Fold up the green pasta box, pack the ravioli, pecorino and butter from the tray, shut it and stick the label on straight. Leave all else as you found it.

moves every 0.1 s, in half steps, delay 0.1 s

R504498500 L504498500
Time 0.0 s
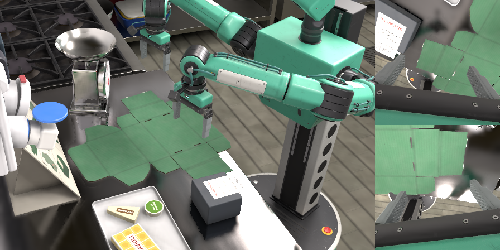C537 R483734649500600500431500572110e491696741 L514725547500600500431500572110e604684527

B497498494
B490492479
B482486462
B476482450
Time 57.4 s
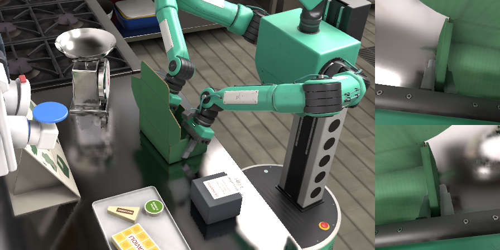C537 R484774614457587476450500587009e490691714 L509774569458587476450500587009e601687534

R495496437498516502500 L472502427500516502500e520516480
R495496441498514502500 L472502433500514502500
R496496453498512502500 L479502446498510502500
R497498466498510502500 L483500460498508502500
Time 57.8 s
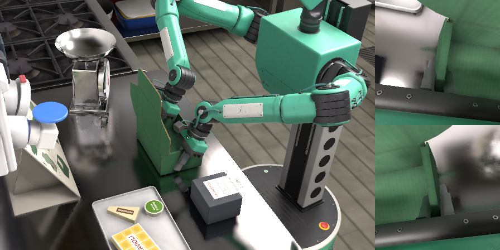C537 R483774602455587481459500591009e492692700 L503774554455587480460500592009e606690530

R498496482 L490500479
hold
L500502502500500502500
hold
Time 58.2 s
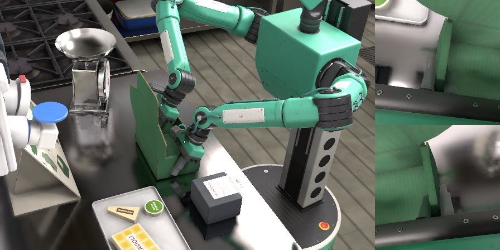C537 R482774598454587481462500593009e493693695 L501773550454587481462500593009e607692528

L502502502
hold
hold
R500500504
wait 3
R500498504500500502526 L502500502500500500526
R502494504 L502496502
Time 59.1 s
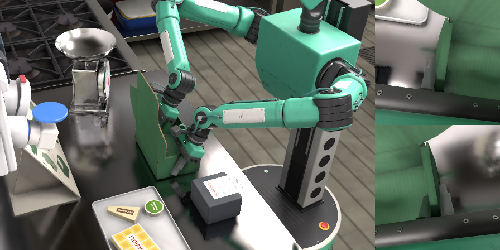C537 R482774598454587481462500593009e492693695 L501773550454587481462500593009e607692528

R507476507 L508478505
R515454507 L517456508
R525430510 L525430510e528466502
R533418513 L529416513e534460505
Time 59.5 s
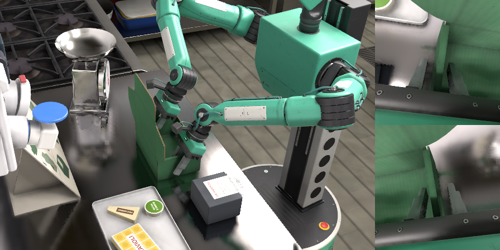C537 R483769599453586481462500593035e493690697 L503769551454587482462500593035e610690528

R533412517 L533412513e538462503
R530414523500500498500 L538414507e540468501
R527422538502502496500 L545420492500500496500
R526430552503502494500 L554430481503500494500
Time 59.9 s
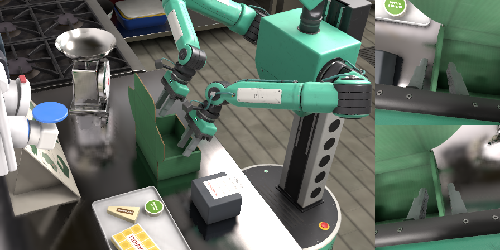C537 R490751603454587481462500592035e497680702 L510751553453587481462500593035e619681528

R523440562503500494500 L559438471503500494500
R520448566503500494500 L559446469503500494500
R515460556503500494500e508484551 L548458474501500494500e545496494
R510470541 L534472481501500494500e528494498
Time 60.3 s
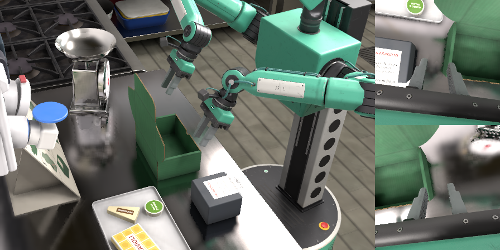C537 R495738615457589482462500593035e498675715 L522737547457589483463499593035e633680525

R504484522 L517486489
R501496508502500498500 L506494499
hold
hold
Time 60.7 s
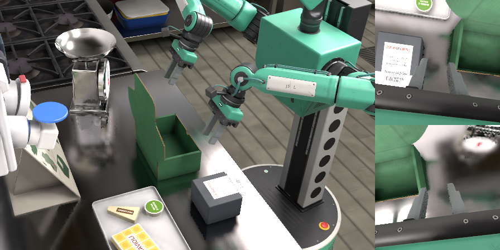C537 R496734620459590483462500593035e499673720 L527734544459590484463500593035e638679525

L502498502
hold
R502498502
L502496502
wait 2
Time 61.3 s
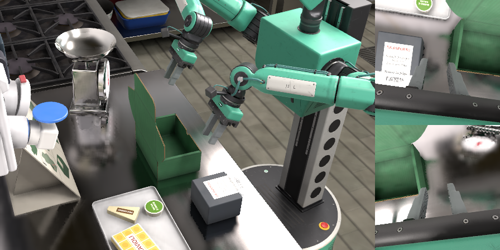C537 R496734620459590484462500593035e499673720 L527734544459590484463500593035e638679525

hold
B503503499
B510511495
B520523489
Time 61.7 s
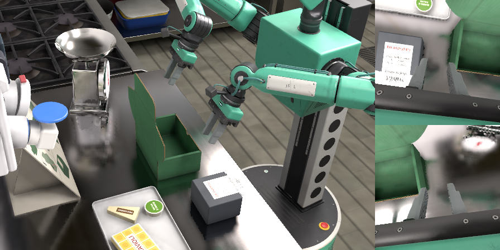C537 R496734620459590484462500593035e499673720 L527733544459590483463500593035e638679525

R501502494500500500500 B529533484
B535539481
R502498496 B537540481
B535537482
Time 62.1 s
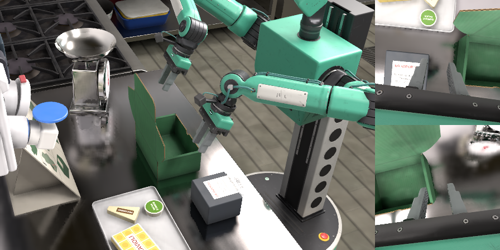C537 R491734609458590485466500594035e498673709 L518734531459590485467500594035e628679508

B528531485
L503494508 B518521490
B508509496
hold
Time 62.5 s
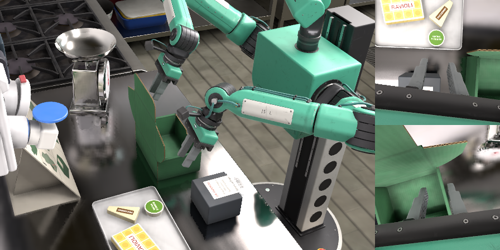C537 R484734597458590487471500596035e497673697 L508734518458590488471500596035e617679490

R501498508
hold
hold
hold
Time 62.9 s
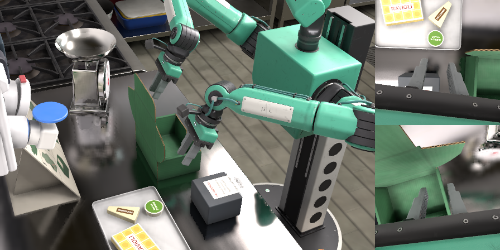C537 R484733598458590487471500596035e496673697 L508733519458590487471500596035e617679490

hold
hold
hold
hold
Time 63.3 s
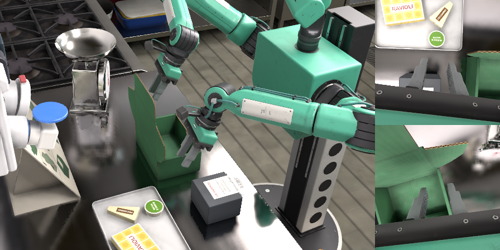C537 R484734597458590487471500596035e496673697 L508733518458590487471500596035e617679490

R502496520502492498504 L495504490498510496505
R502494544504484496511 L486510477497520494513
R502492564505476494500 L479514466497526490500
R501492576507470493507 L477518460497532488509
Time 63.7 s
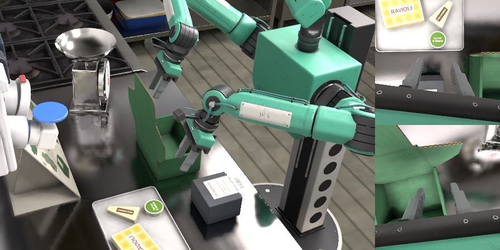C537 R484733601460590486465499594046e496674702 L506735516459591489478502598048e616681489

R503490583507468491500 L476520456495536488500
R503490583507468491507e514532588 L474520456495536488508
R503490583509468493500 L474520456495536488500
R503492583509468493507 L476520454495536488508e457516506
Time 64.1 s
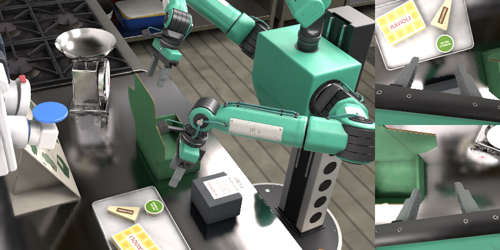C537 R484731618469593482444498583060e498681722 L501739506467594496504505600065e610686488

R503492579507470491500 L476520454495534488500
R504490575507472493503 L474520456495534488509
R503492560506476495500 L476522454493536487500
R502494542506484495500 L476520454493536487508
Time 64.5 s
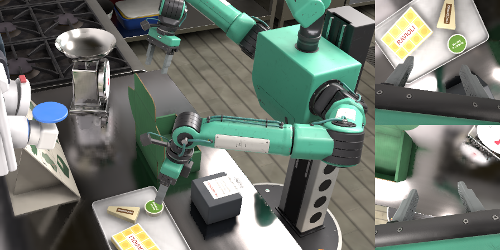C537 R485730635478596480426497568070e503690739 L495744496476597501531507595082e601690489

R502496520504492496500 L476520454495536488500
L476520454495536488508
R502500500 L476520454495536488500
L476520454493534487508e429522534
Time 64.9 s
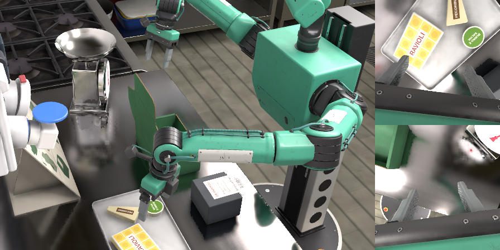C537 R485729641483597481421498561070e504692743 L489748486486599503556506583098e590696492

L476520456493534487500e424522542
L476516458495532488504
L481514466495526490500
L488510477497520494500
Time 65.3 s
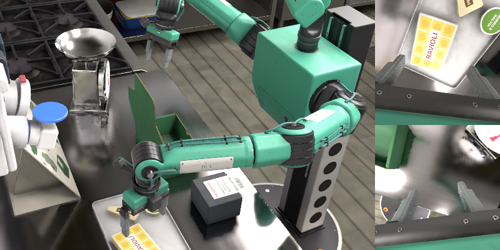C537 R485729641482597482421497562070e504692743 L483753476497600502576501565110e575701500

L497504488496512498500
hold
hold
hold
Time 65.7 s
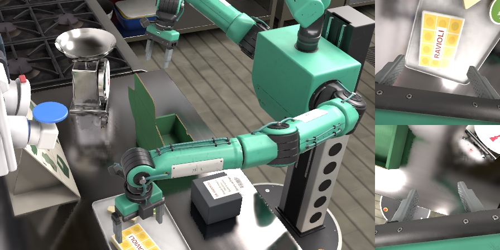C537 R485729641483597482421497562070e504692743 L481755472500600500582500558110e569704504

L502498500
R502498500
R502498498
hold
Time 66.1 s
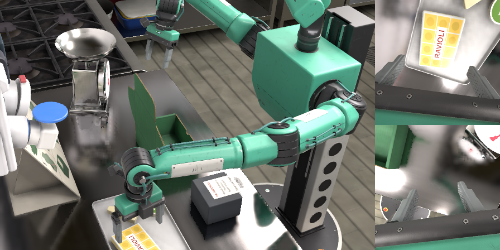C537 R484729641483597482421497562070e504692743 L481755472500600500582500558110e569704504

R502498498
hold
hold
L497524506500500500497
L493552511
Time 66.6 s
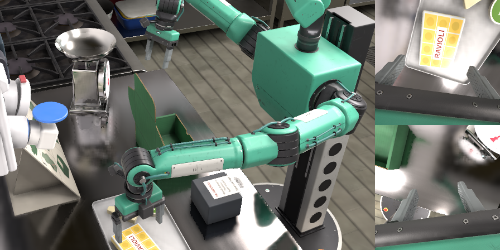C537 R484729641483597482421497562070e504692742 L481755472500600499582500558110e569704504

L493572513500500500497
L493576511
L499568508e488534501
L502552504e492524503
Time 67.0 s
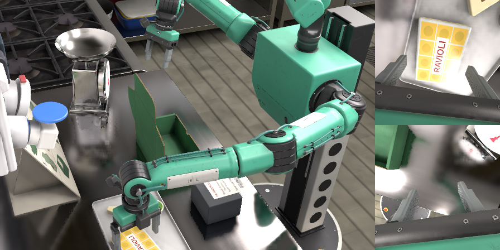C537 R484729641483597482421497562070e504692742 L479769475500600500582500558104e568711503

L504526502
hold
hold
L502498500502500500460
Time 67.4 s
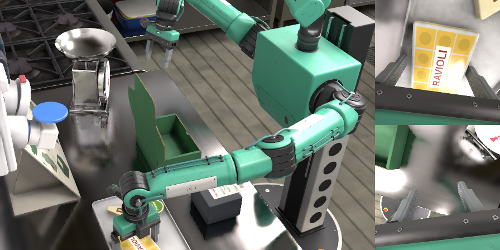C537 R484729641482597482421497562070e504692742 L479776475500600499582500558104e568713503

L502498500502500500460
L504500500500500500460
L504500500500500500490
L504500500500500500490
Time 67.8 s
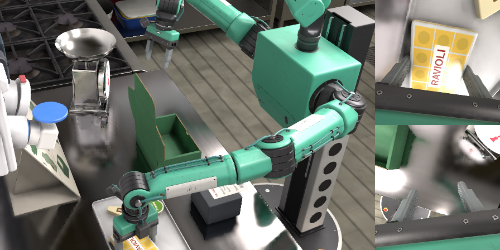C537 R484729641483597482421497562070e504692742 L479776475500600500581500558089e568714503

L504500502500500500490
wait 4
L502472500
L504440502
L507410507
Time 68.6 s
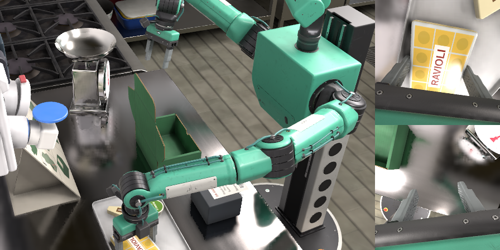C537 R484729640483597482421497562070e504692742 L479774475500600500581499558089e568713503

L517398512e512450505
L534402527500502500500e535440489
L551414543500504500500e556440475
L562424552500504500500e567446470
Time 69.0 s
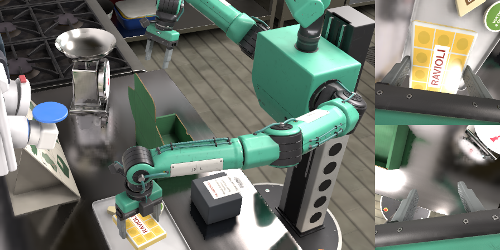C537 R484729641483597482421497562070e504692742 L482755478500600500582500558089e573702501

L567432558500504500500e567454472
L569438562502506500500e564460475
L569444566502506498500e560466481
L570452570502504498500e556470485
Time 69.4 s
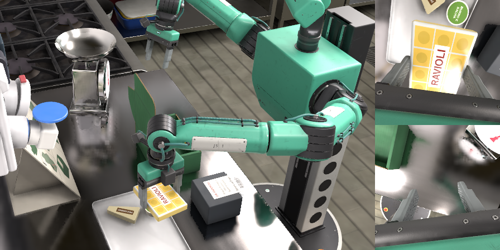C537 R485729641483597482421497562070e504692742 L496740490499600499584501555089e589690495

L570460576500504500500e553474487
L571472580500506500500e549480488
L569480582502506498500e543484492
L563490588502506498500e531488495
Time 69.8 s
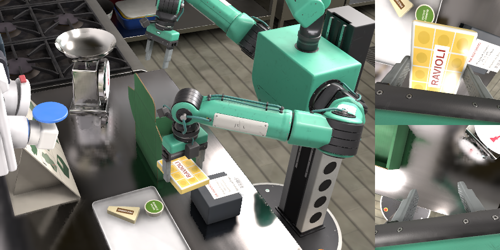C537 R485729641483597482421497562070e504692742 L510732506499600499586501551089e602684491

L552498593e518490500
L533508601502506500500e495488508
L513514606502506500500e472486518
L491518606500506498500e447486528
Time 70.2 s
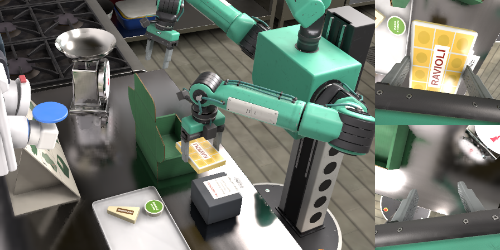C537 R485729640483597482421497562070e504692742 L521732526499600500588501548089e607681491

L473520602500506500500e433488536
L459524599502506500500e424492542
L452526592502506500500e418496547
L446526588e415502553
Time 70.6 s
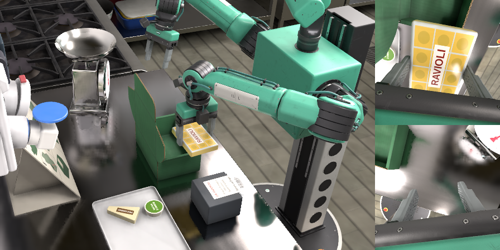C537 R484729641483597482421497562070e504692742 L516737548500600499590500544089e595678498

L442526587500504502500e417506557
L442528585500506502500e418510561
L447534582e423516560
L458558563502504500500e434528544
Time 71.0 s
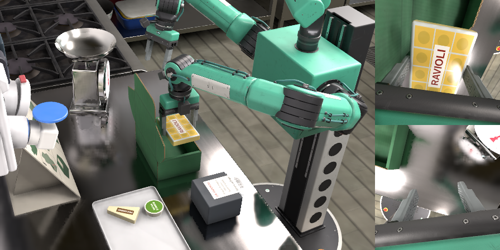C537 R484729641483597482421497562070e504692742 L503743566500600499591500541089e577678511

L472582540e449538528
L488596517e463546509
L500596504e474546498
L504580498e480540496
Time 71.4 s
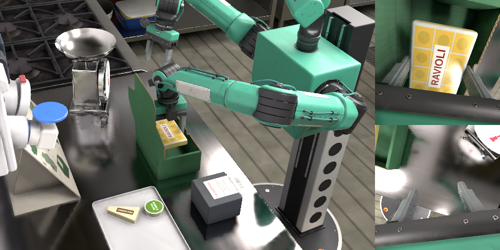C537 R484729641483597482421497562070e504692742 L496760576501600500592499539089e566685517

L504560498e484532499
L502542500500500502500e488524501
L502530498500500502510e492516501
L502516498500500500509e496510500
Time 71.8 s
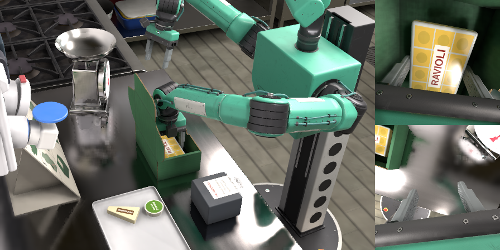C537 R484729641483597482421497562070e504692742 L496774576500600500592500539089e562692517

Le496506502
hold
hold
hold
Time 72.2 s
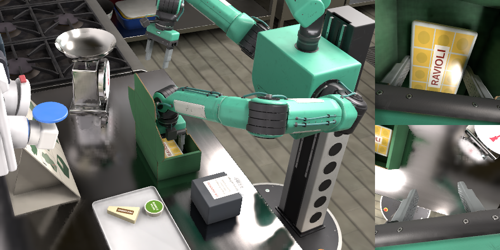C537 R484729641482597482421497562070e504692742 L496776576500600500592500539089e562693517

hold
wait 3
L504498496
hold
hold
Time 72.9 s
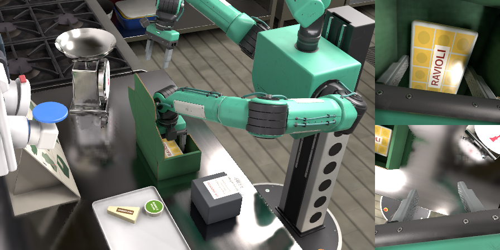C537 R484729641483597482421497562070e504692742 L496776576500600500592500539098e562693517

hold
L502470500
L502440500
L504414498e516464503
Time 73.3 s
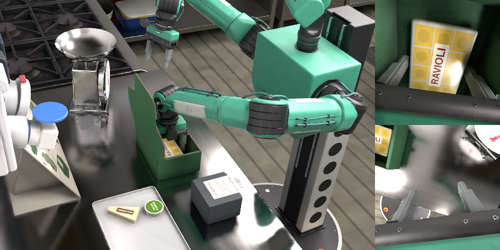C537 R484729641483597482421497562070e504692742 L497774576500600500592500539098e563692517

L506402499e520456506
L511396491500498500500e526458500
L518404479500494500497e533462491
L536436451500486500500e549472468
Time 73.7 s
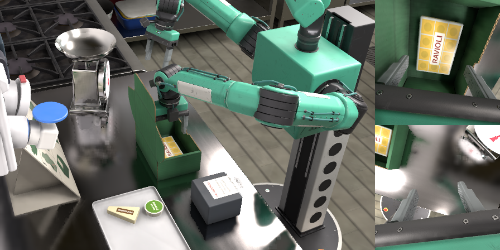C537 R484729641483597482421497562070e504692742 L498754575500600500592500540098e568683517

L557468427500480500497e565484447
L566486415500478500500e574496438
L566490413500476500497e575500440
L560494411500474500500e577504444
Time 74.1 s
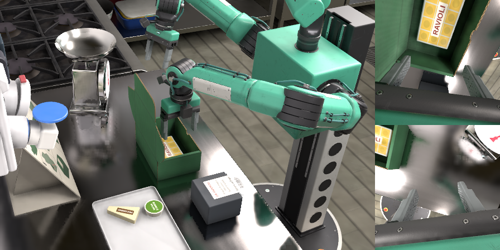C537 R484729641483597482421497561070e504692742 L508745562500600500586501551092e582678507

L552494408500474500497e575508450
L539494403500472498500e566512460
L521494397500472498496e551514468
L495496397498472500500
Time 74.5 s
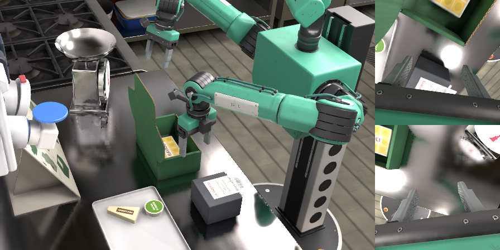C537 R485729641483597482421497562070e504692742 L518744542499600500574500567086e599680495

L474498401498472500500
L454500410500472500500
L439502418500474500495e461512511
L426506429498474500500e442508521
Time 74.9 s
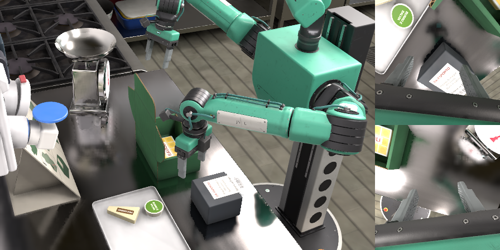C537 R485729641482597482421497562070e504692742 L513744520500600501558500582082e602684492

L417512441498474500497e427514528
L409520456498474500500e415524535
L404526474498474502497e408530544
L403530490498476502500e403534554
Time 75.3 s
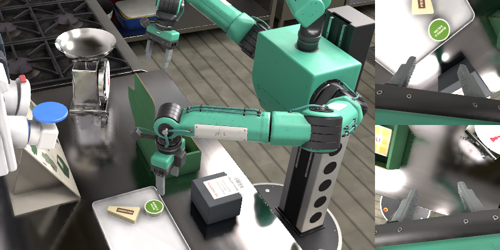C537 R484729641482597482421497562070e504692742 L496747507501600501541499591074e588687497

L408532500498478502500
L425528506498482502500
L445520507498486502500
L471510506
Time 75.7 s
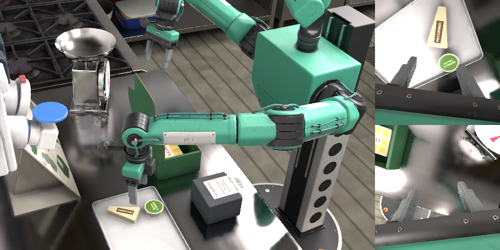C537 R484729641483597482421497562070e504692742 L477753505501600500525500597071e570694508

L494502503500498502500
hold
hold
hold
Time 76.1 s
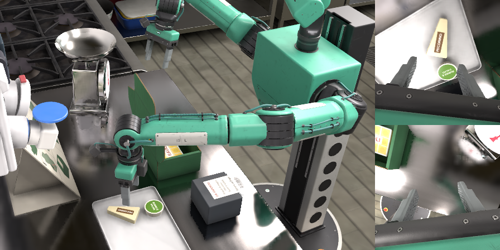C537 R485729641482597482421497562070e504692742 L473755505500600500521500598071e566696510

hold
L500500502
hold
hold
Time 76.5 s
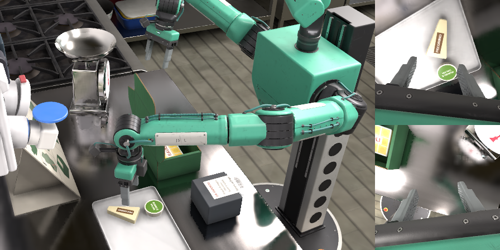C537 R484729641483597482421497562070e504692742 L473755506500600500522500598071e566696510

hold
L494524501
L486552501
L482572502e471542516
L484576501e477544514
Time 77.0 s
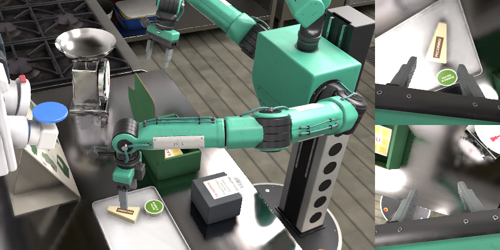C537 R485729641482597482421497562070e504692742 L471760506500600500522500598071e564700511

L492566501e483540509
L500550500e490532503
L504526500e494520501
Le496508504
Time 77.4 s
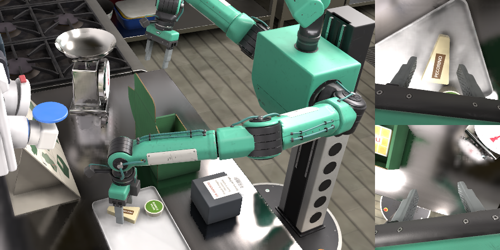C537 R484729641483597482421497562070e504692742 L468775506501600500522500598071e560707512

hold
L502498500500500500460
L502500498500500500460
L504498498500500500460
